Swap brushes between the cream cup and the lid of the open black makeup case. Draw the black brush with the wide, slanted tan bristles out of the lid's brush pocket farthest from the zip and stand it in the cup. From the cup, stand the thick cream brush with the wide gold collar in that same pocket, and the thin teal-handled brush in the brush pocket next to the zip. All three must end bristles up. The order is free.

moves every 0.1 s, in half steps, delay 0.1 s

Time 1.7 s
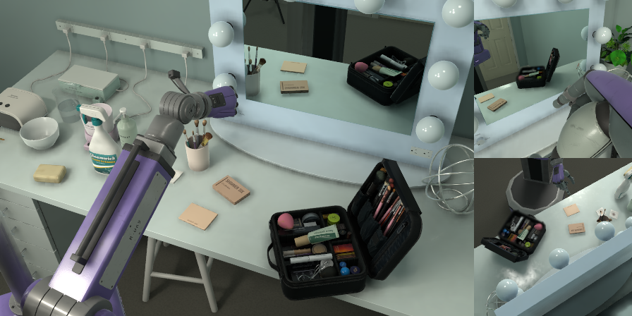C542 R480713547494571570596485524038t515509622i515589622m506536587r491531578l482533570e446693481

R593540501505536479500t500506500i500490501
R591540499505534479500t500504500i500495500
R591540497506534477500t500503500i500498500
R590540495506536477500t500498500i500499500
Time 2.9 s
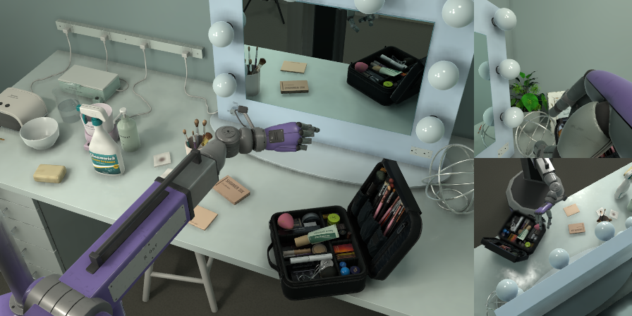C542 R538739543570549552571446455020t515520621i515574623m506537586r491531578l482532570e468730504

R576542483507534479500
R576542481505536479500i500501500
R574542482505534479500
R574542482505534479500
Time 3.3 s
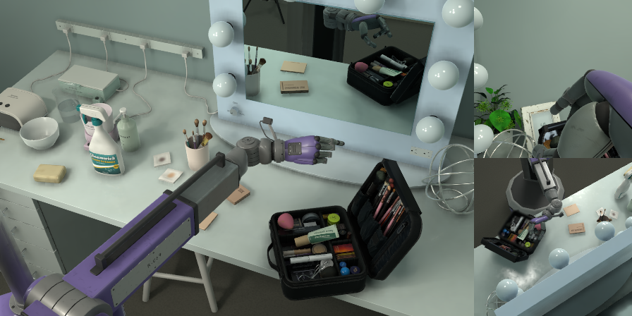C542 R554748539587536534549439438025t515517621i515577623m506537587r491531579l481533570e481745514

R570542482505532481500
R567540487505528483500
R559538490504520489500
R550536496501512494500
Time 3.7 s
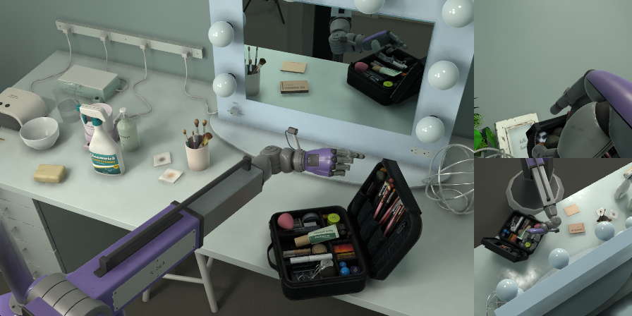C542 R569756536596522516527436428025t515517621i515578623m506537587r491531579l481533570e497759524

R536528500
R524520500
R514510498
hold
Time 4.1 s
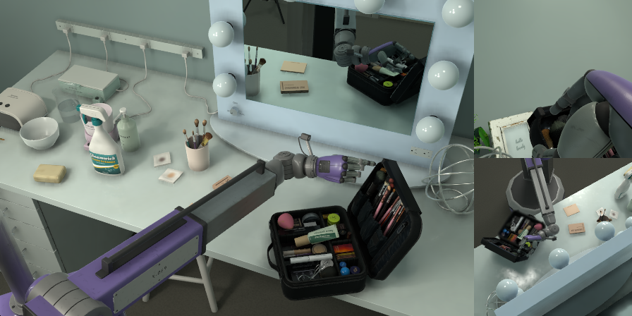C542 R577762536597521512523435427025t515517621i515578623m506537587r491531579l481533570e506766528

hold
hold
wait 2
R497494496
hold
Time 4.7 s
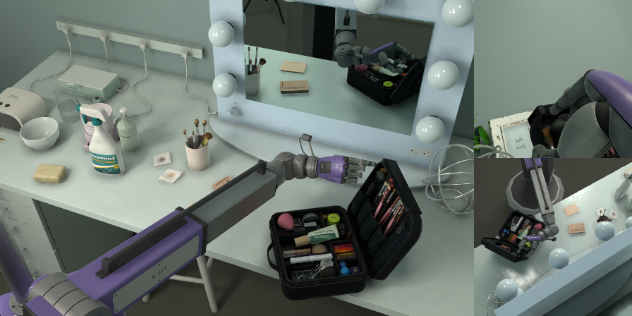C542 R577762536597521512523435427025t515517621i515578623m506537587r491531579l481533570e506767528

hold
hold
R507500495
R515504495
R524508498
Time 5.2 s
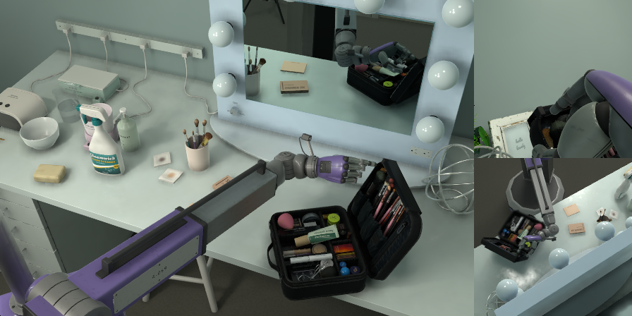C542 R577762535597521512523435427025t515517621i515578623m506537587r491531579l481533570e506767527

R531510501
R531510503
R527508502
R520506499
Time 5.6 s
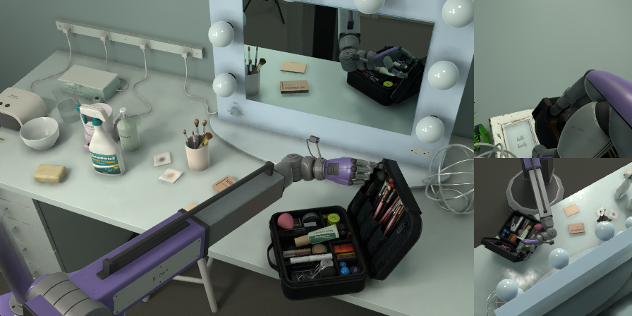C542 R583765536597521512523435427025t515517621i515577623m506537587r491531579l481533570e512769528

R514504498i500501500
R506504499
R498504498i500501500
R494506499
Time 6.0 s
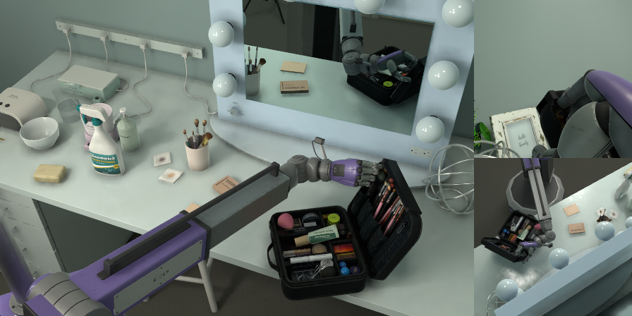C542 R587766536597521512523435427025t515517621i515578623m506537587r491531579l481533570e515771529

R494506499
R491502497
R489498496i499497500
R485496496
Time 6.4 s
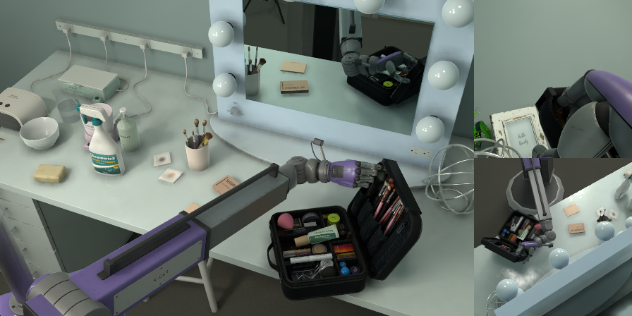C542 R586767536597521512523435427027t515517621i516581623m506537587r491531579l481533570e514772529

R481494497i499495500
R477492498i499494500
R475492496i499493500
R473494496i499493500
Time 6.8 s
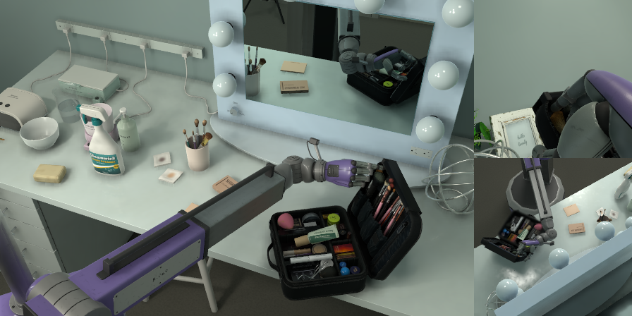C542 R582766536597521512523435427027t515517621i516581623m506537587r491531579l481533570e511771529

R471494497i499493500
R471494495i499492499
R474496490i499491499
R483498483
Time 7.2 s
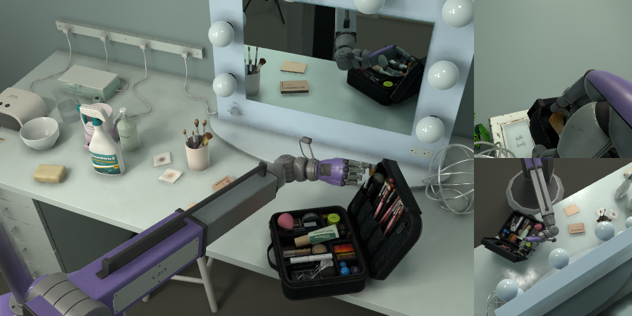C542 R576765536597521513523435427026t515517621i516580623m506537587r491531579l481533570e506769528

R492500475i499492500
R499502470
R503504471i498492500
R509504482
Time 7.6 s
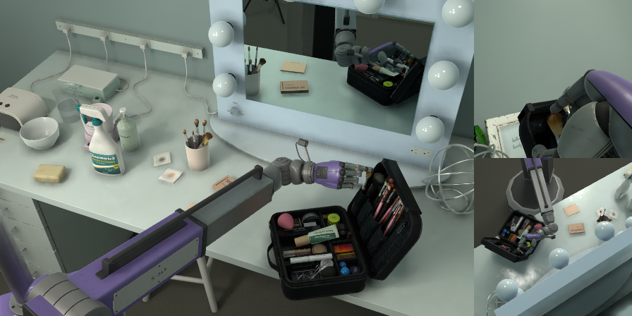C542 R574764532597521513523435428025t515517621i515579623m506537587r491531579l481533570e504769524

R513504494i499491499
R516506499
R516506499
R512506498
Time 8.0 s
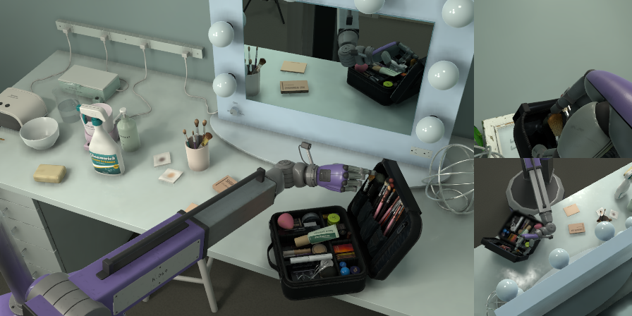C542 R577764530597520512523435428025t515517621i515578623m506537587r491531579l481533570e506769522

R510504498
R506500499
R504494499i500492500
R502488498
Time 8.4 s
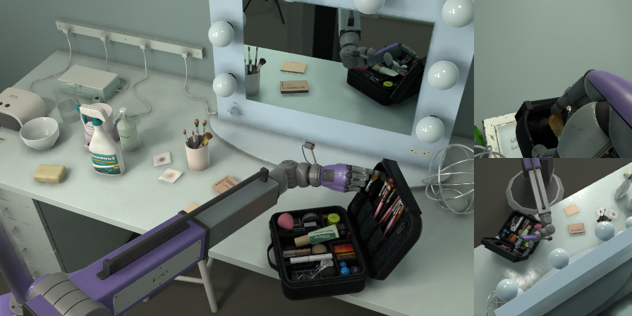C542 R579765530597521512523435427025t515517621i514578623m506537587r491531579l481533570e508769523

R497482496
R486480498i500497500
R470480501i500502500
R454478504i500506500
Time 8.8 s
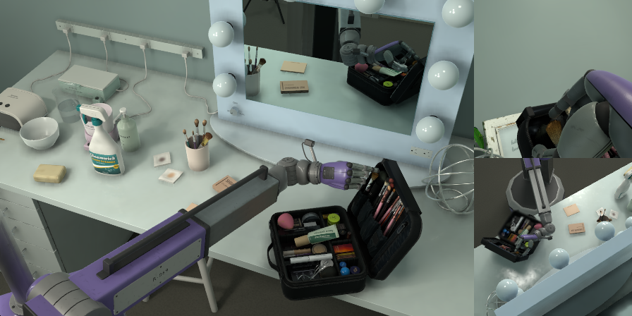C542 R578762530597521512523435427021t515517621i515571623m506537587r491531579l481533570e507767523

R444476505i500506500
R446476505
R458482503i500502500
R476488502
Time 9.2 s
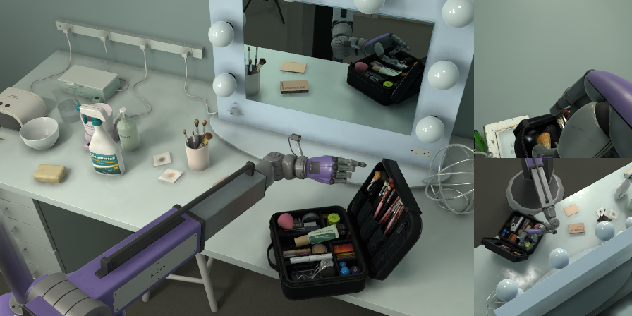C542 R568758531597521512523435427024t515517621i515577623m506537587r491531579l481533570e497763523

hold
hold
hold
hold
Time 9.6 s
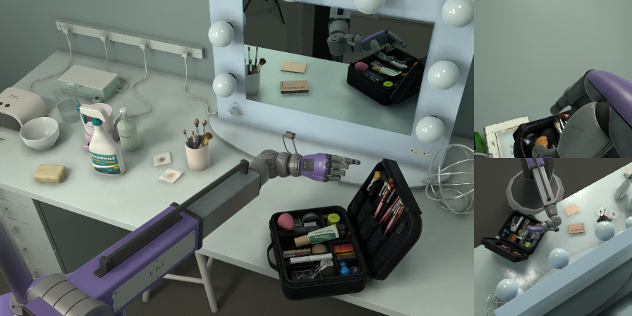C542 R565757532597521512523435427025t515517621i515577623m506537587r491531579l481533570e495762523

Ri500501500
Rt500497501i501505500m500501503
Rt500489502i501513499m499512519
Rt500480501i504520497m498532532
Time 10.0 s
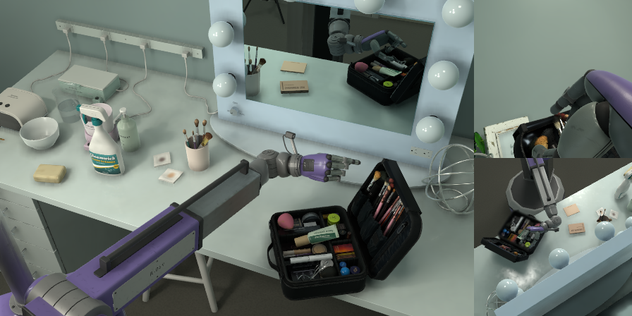C542 R565757532597521512523435427026t515516622i515579623m506537588r491531579l481533570e495762523

Rt501478500i507520497m499551530
Rt501484499i506513497m501554516
Ri504506499m502534504
Rt500497499m502518499
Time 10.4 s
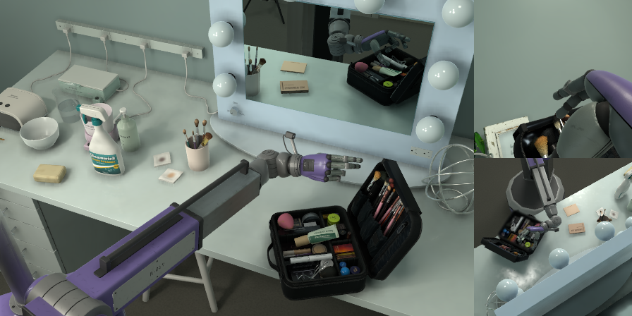C542 R565757532597521512523435427086t515493623i522602620m505587624r491531579l481533570e495762523

hold
R496498499t500501500i500499501m500499500
R484498503502498502500t500505500i500496502m500493500
R469500507505496503500t500508500i500493502m500490500
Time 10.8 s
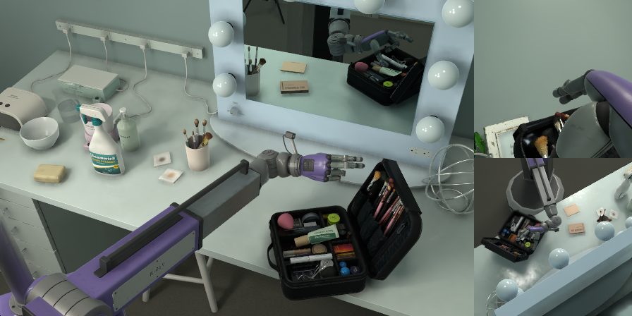C542 R565757532597521512523435427093t515490622i523603619m507604623r491531579l481533570e495762523

R444500516505490507500t500510500i500491503m500489500
R421502523506486509500t500511500i500490502m500489500
R405502526508484511500t500511500i500491502m500489500
R399502529510482512500t500511500i500491501m500490500
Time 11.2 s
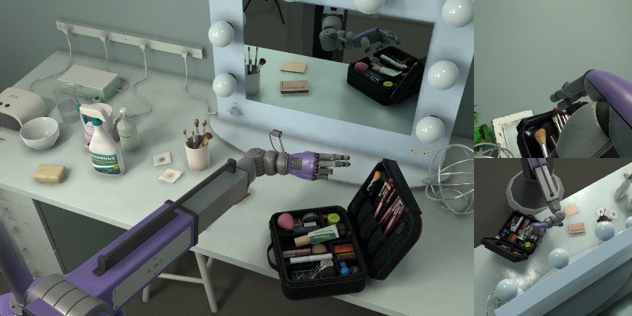C542 R554757536595525519531439427075t515502622i523593622m507591623r491531579l481533570e484760523

R396502532510482512500t500509500i500490501m500490500
R398504531508482513500t500507500i500490500m500489500
R400504531508482513500t500505500i500491500m500489500
R398504531508482513500t500506500i500494500m500489500
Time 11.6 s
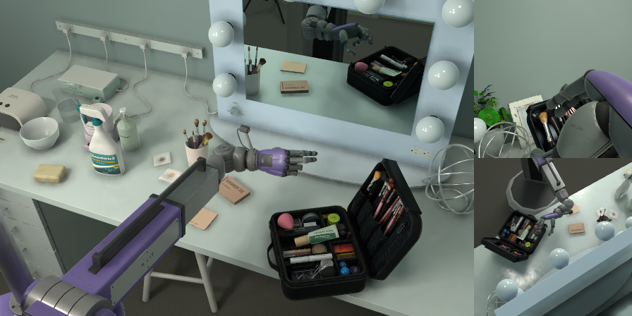C542 R532759543589531533545447428050t515514622i523580623m507577623r491531579l481533570e464756522

R400504531508482513500t500507500i500493500m500494500
R400504531508482513500t500508500i500492500m500494500
R400504531508482513500t500508500i500491500
R398506531510482512500t499508500i500493500
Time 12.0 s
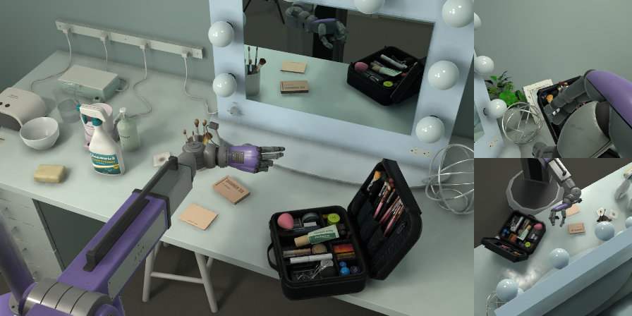C542 R511760550581536546558456431032t516522622i523571623m506566623r491531579l481533570e446753521

R400506531510482512500
R400504531508480513500t500505500
R402504533508480511500t501505498i500496499m500497499r500500499l501500500
R402504533508482513500t500502500i500499500m500500499
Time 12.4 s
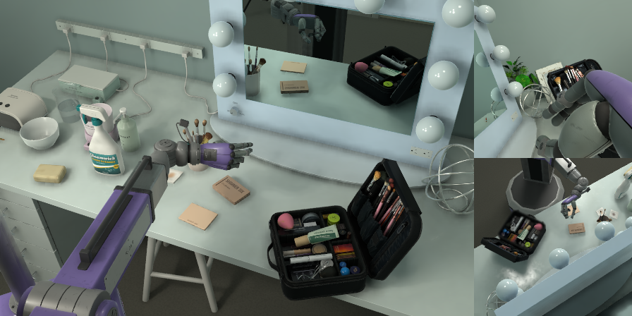C542 R489762558571539558570466437019t515529622i523564623m506564623r491531579l481533570e429751519

R400506533508482513500
R400504531508482513500m500501500
R400506531510480512500l500500501
R400506533510480512500
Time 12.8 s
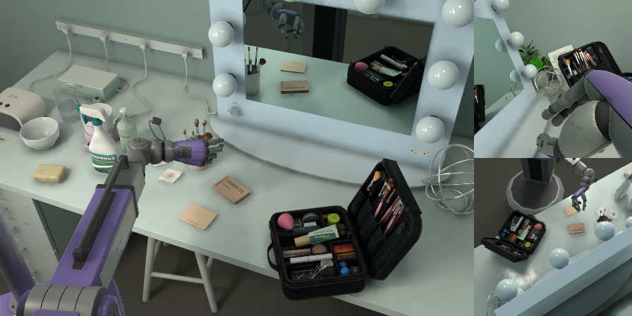C542 R468763565560541569580476445017t515531622i523563623m506564622r491531578l482533570e413749519

R402506533508482513500
R404508534508482513500
R418514534508484511500
R437526537506486509500
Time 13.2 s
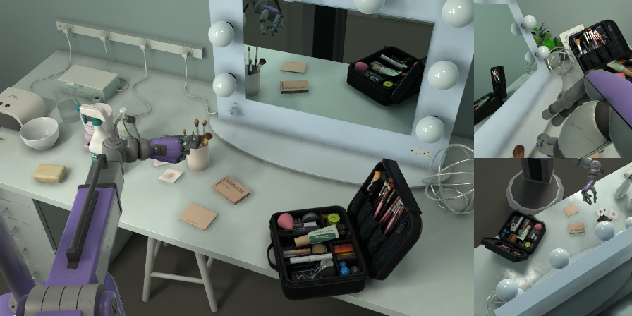C542 R446765573547541579588487455017t515531622i523563623m506564622r491531578l481532570e399748519

R468538538503490506500
R494546537
R507540529500498502500
R509528519
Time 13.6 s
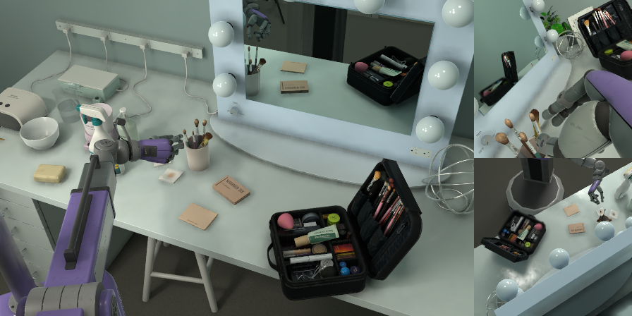C542 R438772581539540583591492460017t515531622i523563623m506563622r491531578l481532570e394754524

R507514507
hold
hold
hold
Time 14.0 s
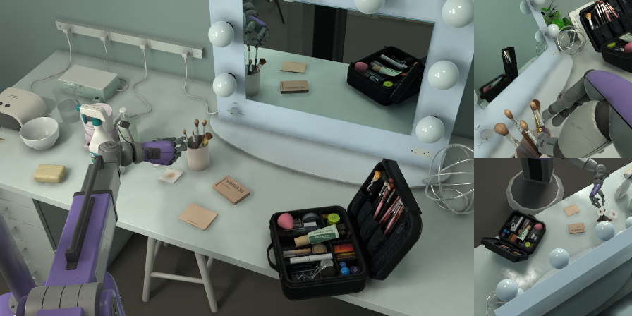C542 R439777584539540583592492461017t515531622i523563623m506563622r491531578l481532570e395757527

hold
hold
R502498500
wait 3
R505502503
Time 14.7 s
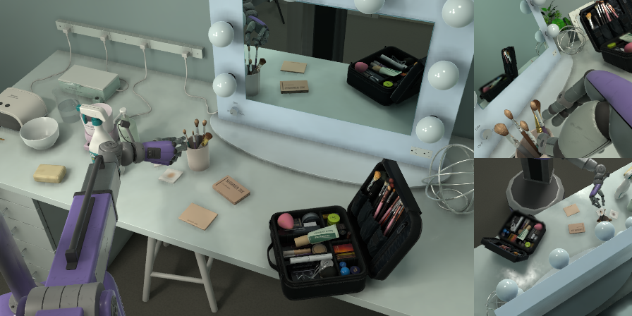C542 R439776584539541583592492461017t515531622i523563623m506563622r491531578l481532570e396757527

R508508513
R512512522
R513514528
R513514530
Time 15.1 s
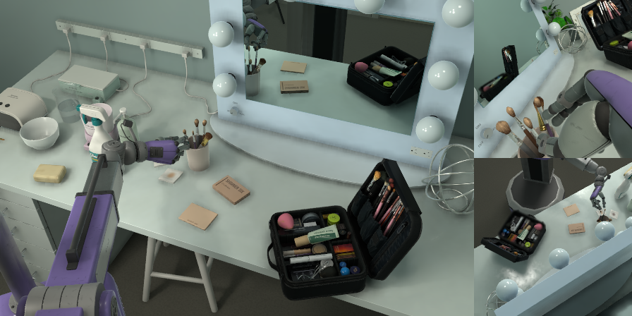C542 R441778587539540583592492461017t515531622i523563623m506563622r491531578l481532570e397758530

R513514526
R511510518
R508504511
R505500505
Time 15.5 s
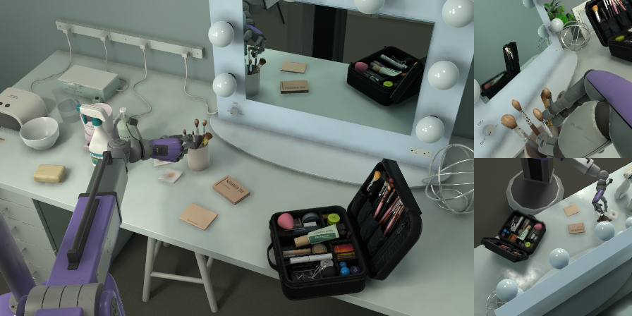C542 R443781593539541583592492461017t515531622i523563623m506563622r491531578l481532570e399761535

hold
Rt500503499i500497499m500499500
Rt500506500i500494499m500496501
Ri500496499m500496500
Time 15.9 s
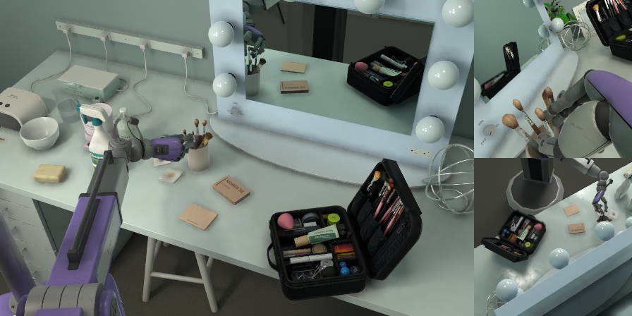C542 R443781593539541583592492461014t515533622i523561622m506563623r491531578l481532570e399761536

Rt500505500i500499500m500495500
Ri500498500m500496500
Rt501507497i500497499m500496499r500500499l501500500
Rt500501500i500499500m500499500r500500499
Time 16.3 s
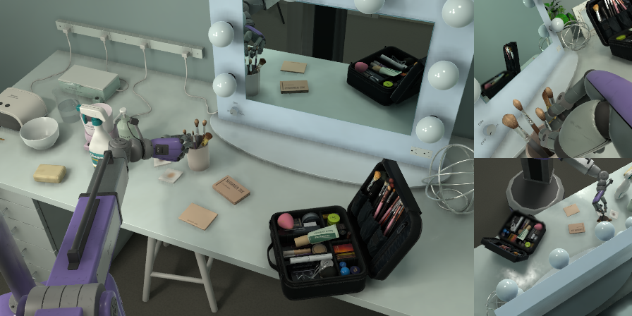C542 R443781593539541583592492461004t515538622i523558622m507557623r491531578l481532570e399761536

Rr500500499
Rt500503499i500499500m500498499
Rt501511496i499496499m499494498r500499496l501500497
Rt501512494i499495498m499494497l502499496
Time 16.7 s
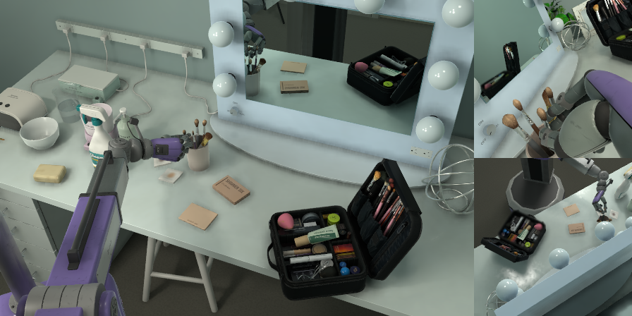C542 R443781593539541583592492461002t515539622i524557622m507556623r491531578l482532570e399761536

Rt501508496i499497499m500496498r500499496
Rt500505498m500497499r500499496l502499496
R500492498t501509497i499494498m500496499r500499496l501499496
R499484496t502515494i499490497m499493497r500499496l501499496
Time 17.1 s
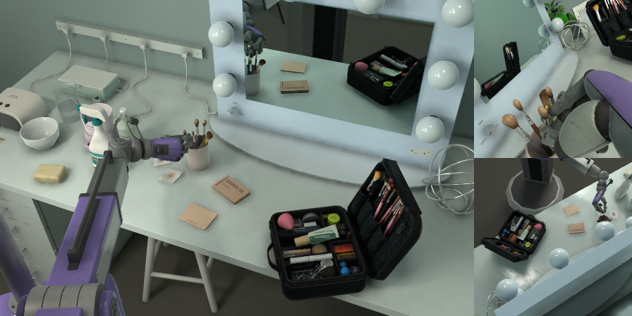C542 R443781593539541583592492461000t515541621i523557622m506554622r492530573l483531564e399761536

R497466494t502516493r500499496l501500496
R495448493t501515494i498492498r500499496
R492428491t501511495i498494498m500496498r500499496l500500498
R490416489t501507497i499496499m500498499r500499496l500500498
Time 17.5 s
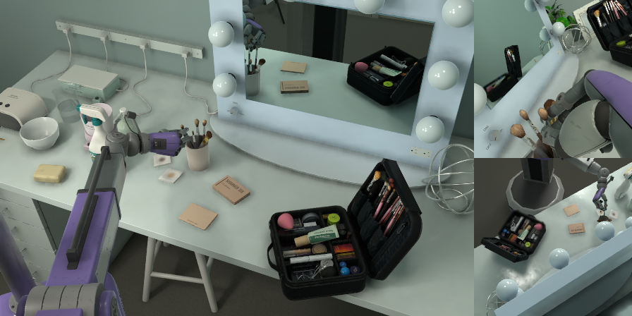C542 R442773592539541583592492461000t515542621i524556622m505553622r492529569l484530559e398756535

R490408489t501505498i499497499m501500500r500500496
R492404491t501504499i499498500
R495400493t501502499r500501499l500501502
R499398494t501501500i500499500m500500501r500501501l500501504
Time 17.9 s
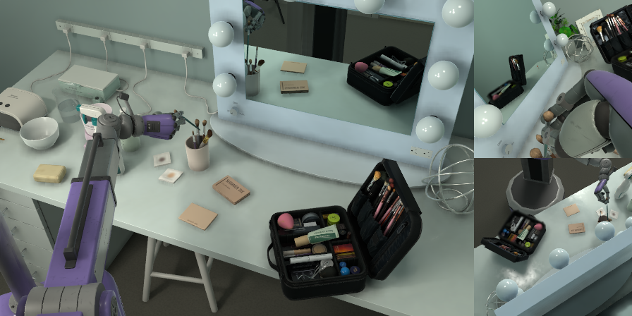C542 R440754590539541583592493461000t514541621i523556621m506554622r492528566l483530557e397740533

R512406488500502500500m500501501r500501502l500501505
R529422477500506502500t501500500r499501503l500500505
R554450460499514504500m500499500r499501503l500500505
R574472447497518505500m500499500r500500503l500500505
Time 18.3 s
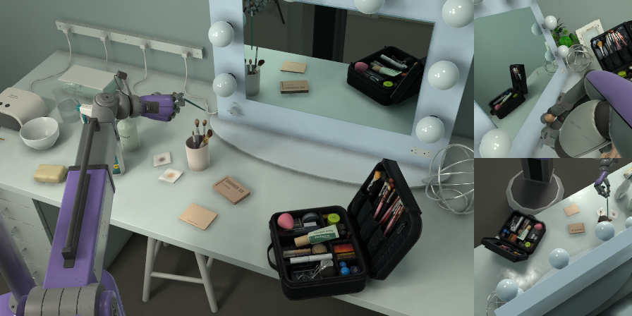C542 R444737587540542581591494458000t514540622i523556621m507555623r492530570l482531562e398724532

R585486439497520505500i501500500r500500503
R588492434497522505500l501501503
R590494434495524505500r500501502l501501503
R590494434495522505500t501501500i499500500
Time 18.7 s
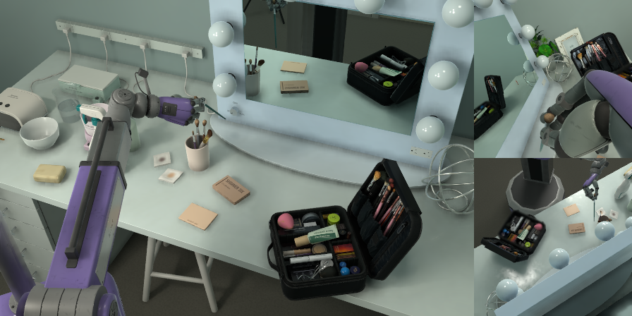C542 R462734574550546573584496446000t515540622i524556622m507554623r492530574l482531566e410719527

R588494434495522507500
R588494434495524507500
R589494436495524505500
R591494436495522505500l500500501
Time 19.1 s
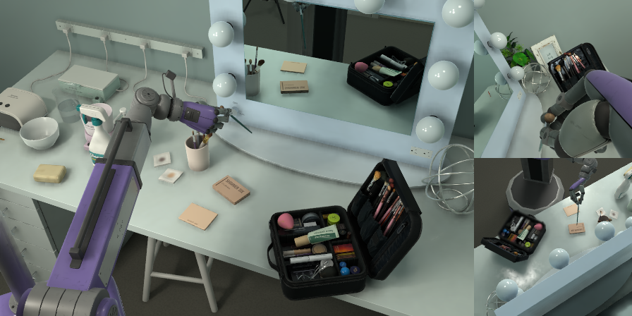C542 R481733560559551563574497433000t515540622i523557622m506554623r492531576l483532568e424716522

R591494436495522505500r499500500
R590494434495524507500
R588494434495524507500l500501501
R590492434495522505500
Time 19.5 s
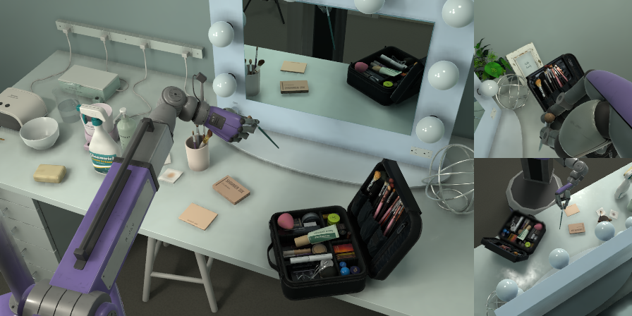C542 R500733547565556551563498422000t515540622i523557622m506554623r491531576l482531568e439713518

R590494434495522505500
R591494436495522505500
R591494436495524505500
R590492434493522505500
